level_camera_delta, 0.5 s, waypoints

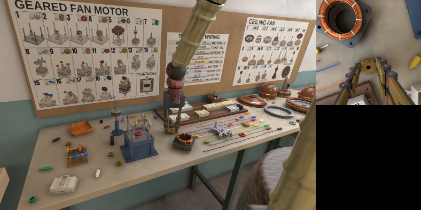R 81 432 707, 0 100 0, -100 0 -8, 33. Camera 459, 2 41 91, 100 -4 0

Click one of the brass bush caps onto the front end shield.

R412341413500475500489
